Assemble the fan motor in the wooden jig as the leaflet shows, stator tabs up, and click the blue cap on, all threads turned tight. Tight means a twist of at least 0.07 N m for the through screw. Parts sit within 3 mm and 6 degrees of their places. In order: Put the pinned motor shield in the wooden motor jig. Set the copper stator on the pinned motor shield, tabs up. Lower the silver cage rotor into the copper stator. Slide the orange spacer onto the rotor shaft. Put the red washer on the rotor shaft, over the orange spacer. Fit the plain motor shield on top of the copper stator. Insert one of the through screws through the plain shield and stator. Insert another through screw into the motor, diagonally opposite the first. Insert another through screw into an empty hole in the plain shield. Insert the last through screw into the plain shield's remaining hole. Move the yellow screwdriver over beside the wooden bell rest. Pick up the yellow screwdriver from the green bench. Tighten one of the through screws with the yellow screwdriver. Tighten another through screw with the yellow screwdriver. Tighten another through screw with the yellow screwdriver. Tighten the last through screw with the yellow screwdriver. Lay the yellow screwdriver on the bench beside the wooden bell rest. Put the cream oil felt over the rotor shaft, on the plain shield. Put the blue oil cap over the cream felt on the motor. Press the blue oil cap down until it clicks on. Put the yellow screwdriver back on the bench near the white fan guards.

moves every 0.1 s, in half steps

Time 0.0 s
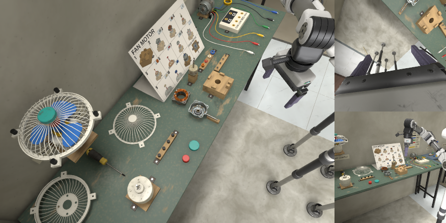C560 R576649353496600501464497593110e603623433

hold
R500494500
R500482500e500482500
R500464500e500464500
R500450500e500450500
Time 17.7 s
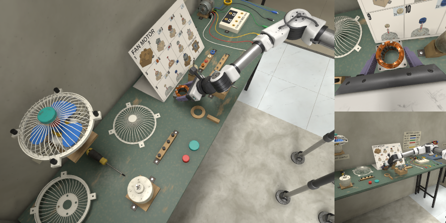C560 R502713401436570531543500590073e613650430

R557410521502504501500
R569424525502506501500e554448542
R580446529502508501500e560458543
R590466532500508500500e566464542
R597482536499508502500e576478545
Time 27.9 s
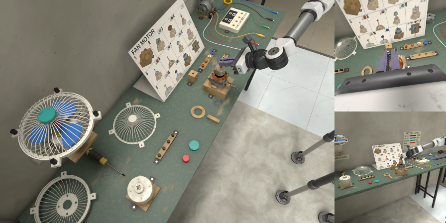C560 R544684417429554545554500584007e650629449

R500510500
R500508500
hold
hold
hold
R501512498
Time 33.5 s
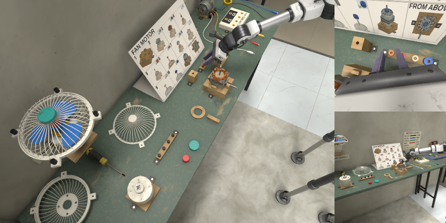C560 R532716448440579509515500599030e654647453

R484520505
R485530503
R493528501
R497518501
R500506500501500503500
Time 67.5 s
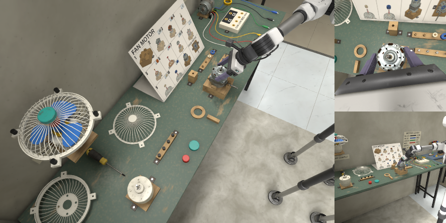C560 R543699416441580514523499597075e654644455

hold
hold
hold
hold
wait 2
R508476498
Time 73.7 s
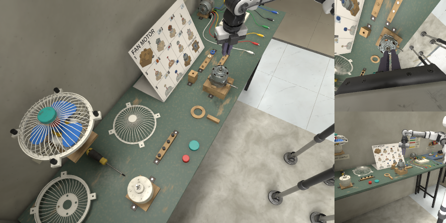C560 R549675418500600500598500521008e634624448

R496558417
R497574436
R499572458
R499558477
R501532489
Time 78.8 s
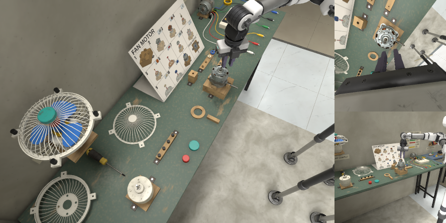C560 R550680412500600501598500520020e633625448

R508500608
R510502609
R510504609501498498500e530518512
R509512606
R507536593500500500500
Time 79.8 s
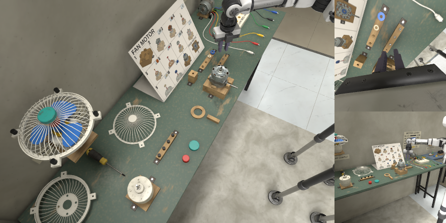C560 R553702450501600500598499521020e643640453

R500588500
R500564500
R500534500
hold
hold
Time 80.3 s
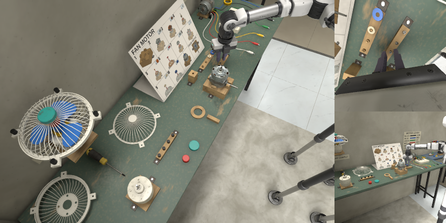C560 R553716450500600500598500521020e643646453

hold
R500510500
R500520500
R500526500
R500522500
R500514500
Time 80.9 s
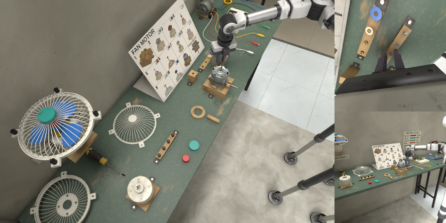C560 R553720450501600500598499521020e642648453

R500506500499500502500
hold
R500500500500500500480
hold
hold
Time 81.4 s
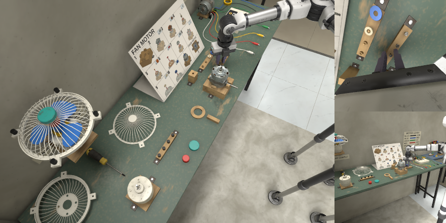C560 R553721450500600500598500521020e642649453

hold
hold
hold
hold
hold
R500490500
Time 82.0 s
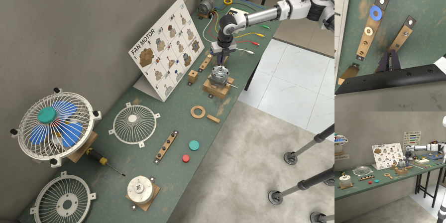C560 R553721450500600500598500521008e642649453

R500480500
R500474500
R499470497
R493456484
R486440467
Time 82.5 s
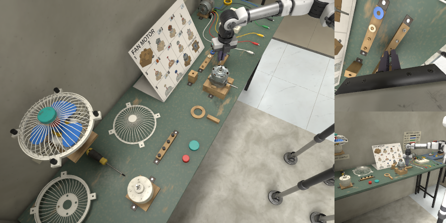C560 R552713448500600500598500521008e642645453

R476428445
R470426430
R467424424e458466485
R469430425e460470485
R473452441e468480487
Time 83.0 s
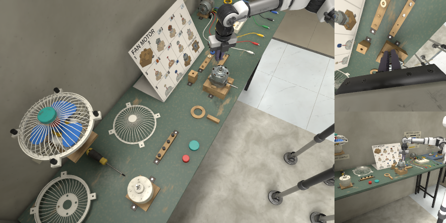C560 R545694431500600500598500521008e634636450

R482480458
R491498479
hold
hold
hold
R500504500
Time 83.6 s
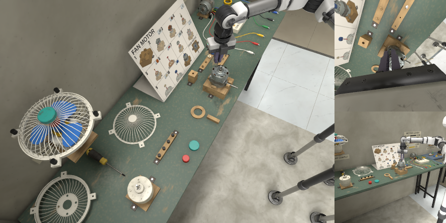C560 R543693427500600500598500521008e631635449

R498508499498500499500
R498512499
R498512499497500501500
R500512500
R500512500
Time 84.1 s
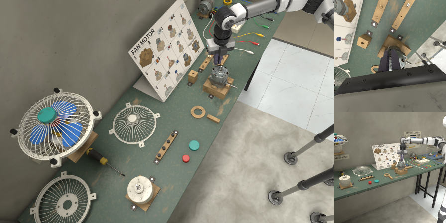C560 R543696427500600498598500521008e631637449

R500514500
R500514500
R500512500
R500512500
R501512498
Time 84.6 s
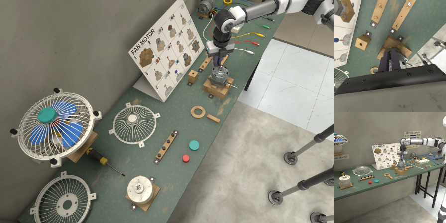C560 R543699427500600498598500521008e631638449

R501512498
R500512500
R500512500
R500512500
R500510500
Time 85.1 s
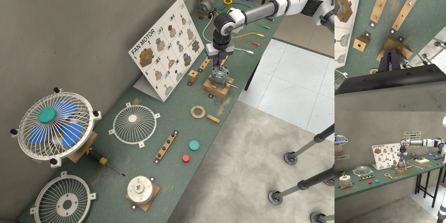C560 R543702427500600499598500521008e631640449

R500506500
R500500500
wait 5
R500500500500500500510
R500500500500500500507
hold
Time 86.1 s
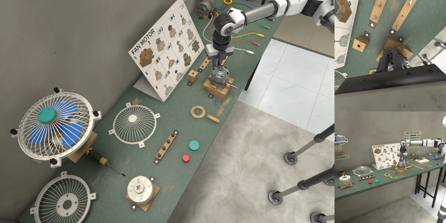C560 R543702427500600499598500521018e631640449

hold
hold
hold
hold
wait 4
R504484518500500500505
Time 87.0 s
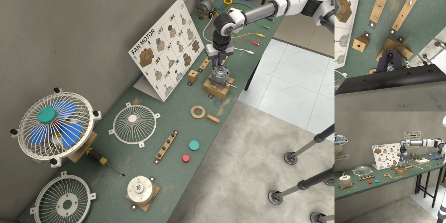C560 R543702427500600499598500521015e631640449

R508470534500494500500
R520472550500468500500
R531488554500440500500
R536498559500418500500
R536502559502408501500
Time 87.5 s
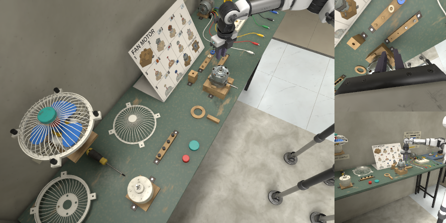C560 R549698440500600499580501560020e638638452

R535506556502400501500
R534514554502398501500
R528528548500400500500
R526540540500402500500
R521550532500408500500
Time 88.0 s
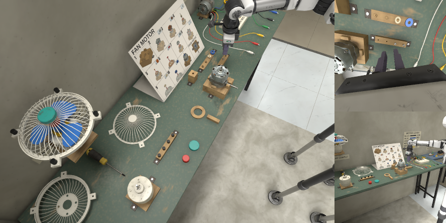C560 R557704452500600499507501600020e647642454

R517554526502420501500
R512558520502450501500
R508554514500478500500
R505536507e504524500
R502514504e500516500
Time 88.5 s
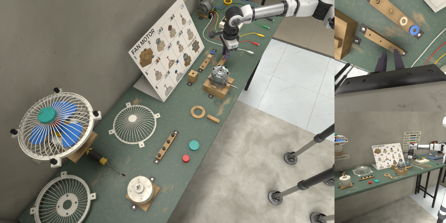C560 R559716456500600499477501597020e649649454

hold
hold
hold
R500510500
R500520500502502501500
R500526500
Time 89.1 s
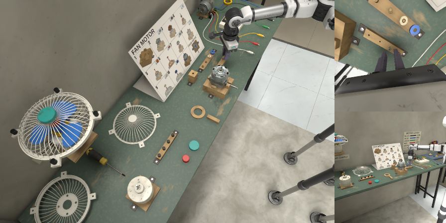C560 R560718456500600500478500597020e650651454

R500524500
hold
R500506500
hold
R500500500500500500480
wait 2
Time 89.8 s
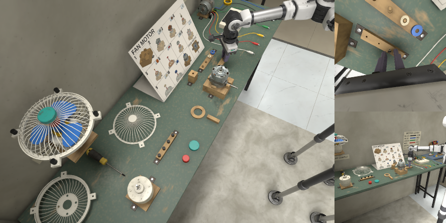C560 R560721456500600500478500598019e650652454

hold
hold
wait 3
R500490500
R500480500
R499474502
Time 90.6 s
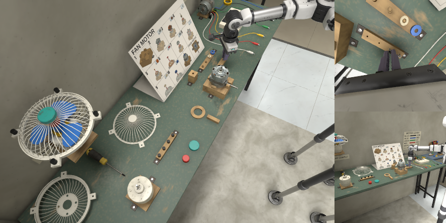C560 R559719456500600500478500598008e650651454

R499472497
R499460481
R499446458
R497438432
R496438413
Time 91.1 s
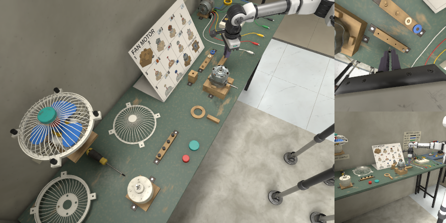C560 R559708449500600500478499598008e650646454

R497440404
R498440402
R498440402
R496444406
R498466426
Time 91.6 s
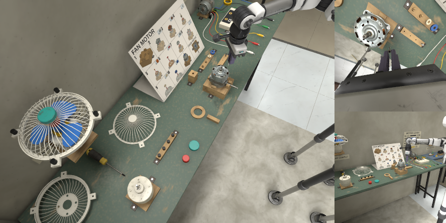C560 R558693425500600501478499598008e644637453

R498490451
R500502475
hold
hold
hold
R499504502
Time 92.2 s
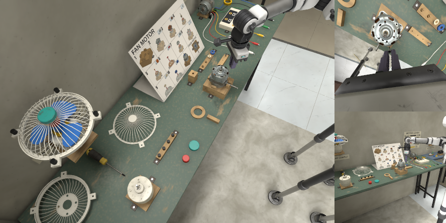C560 R558692418500600500478500598008e642636452

R500508500499500502500
R500512500
R500512500500500504500
R500512500
R503512499500500504500
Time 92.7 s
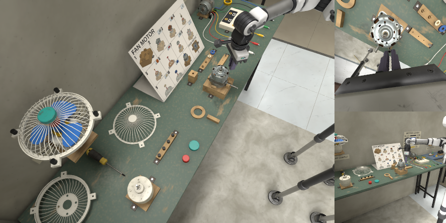C560 R558694418498600500478500598008e643637453

R500512500
R500512500
R500512500
R500514500
R500514500
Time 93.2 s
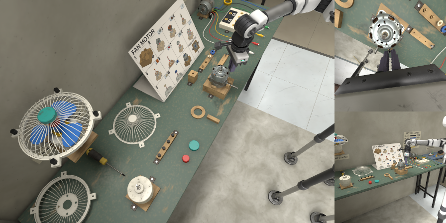C560 R558697418497600500478500598008e644639453

R500512500
R500512500
R500512500
R500512500
R500512500
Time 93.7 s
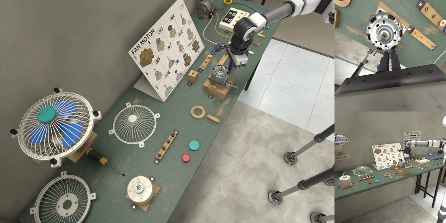C560 R558701418497600500478499598008e644641453

R500512500
R500512500
R500508500
hold
R500500500
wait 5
R499500497498500499510
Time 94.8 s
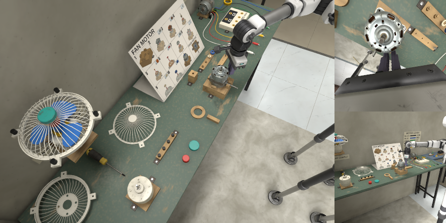C560 R558703418497600500478499598008e644642453

R499500497498500499507
hold
hold
R500500500
hold
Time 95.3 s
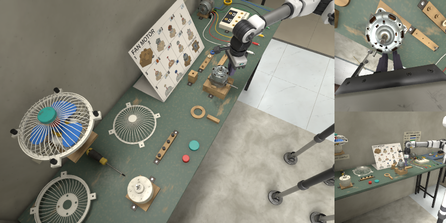C560 R558703418497600499478500598015e643642453

hold
hold
R507486513500500500505
R513476530
R513478562501500498500
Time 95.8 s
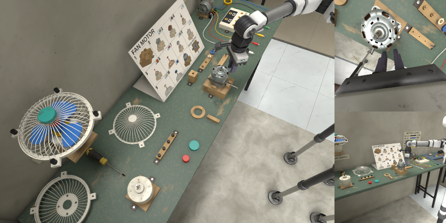C560 R560700421497600499478500598020e646641454

R506490591
R501500608501500498500
R502504611501502498500
R502514607502502497500
R502530602
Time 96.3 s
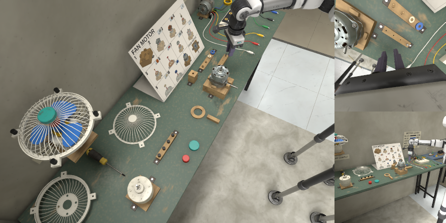C560 R560701448499600500479500598020e651641454

R502554591
R501568576
R501568551501500498500
R500556528
R499534511
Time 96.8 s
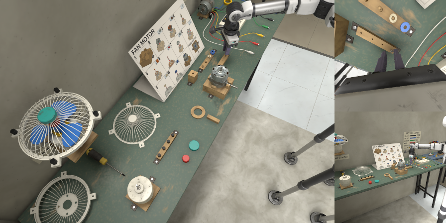C560 R561716462500600500479500598020e650648455

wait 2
R501500498
hold
R500506500
R500514500
R500522500
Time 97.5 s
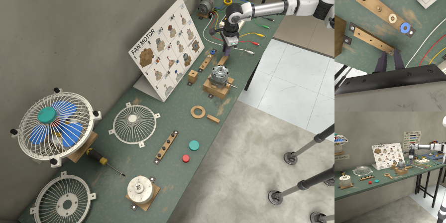C560 R561717462500600500479500598020e650649455

R502524501
R499518502
R499510502
hold
hold
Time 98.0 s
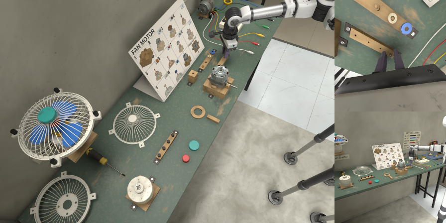C560 R561721462500600500479500598020e650651454

R500500500500500500480
hold
hold
hold
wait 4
R500490500
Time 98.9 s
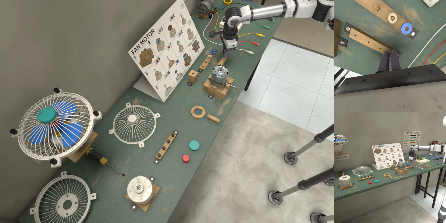C560 R561721462500600500479500598008e650651454

R500480500
R500472500
R500468500
R500448500
R500424500e507470499
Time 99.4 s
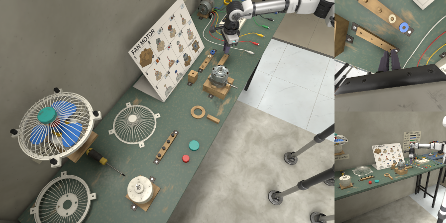C560 R561712462500600500479500598008e650647455

R500400500
R498392492
R484398471
R468418443
R453450416500500500500
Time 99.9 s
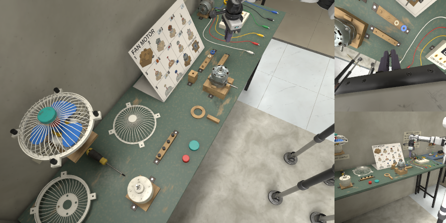C560 R557688455500600500479500598008e648636453

R447480403
R443498397
R443500397
R443500397
R443500397
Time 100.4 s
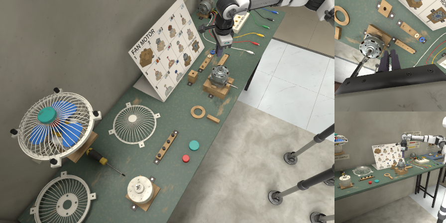C560 R543687429500600500479500598008e633633449

R443502397
R447508403
R465528436
R484544471
R498538496
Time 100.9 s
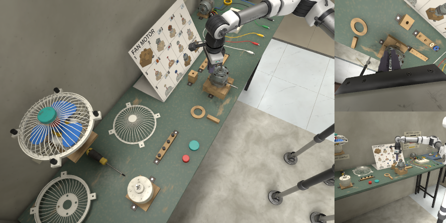C560 R534693412500600500479500598008e619634443

hold
R502502501
hold
hold
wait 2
R500504500
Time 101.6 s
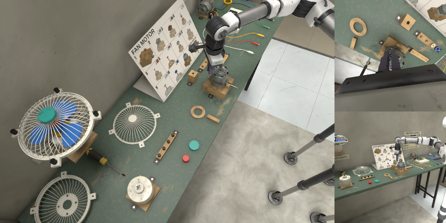C560 R534693413500600500479500598008e619635443

R500510500501500498500
R501514498
R501512498499500497500
R501512498
R500512500
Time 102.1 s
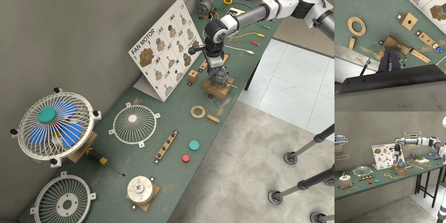C560 R534697412502600500479500598008e618637443

R500512500
R500512500
R500512500
R500512500
R501512498
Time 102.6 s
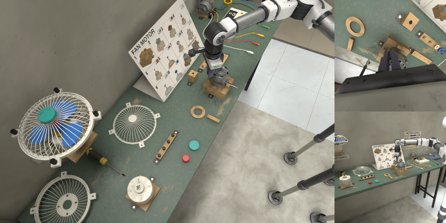C560 R534700412502600500479500598008e618638443

R501514498
R501514498
R500512500
R500510500
R500508500
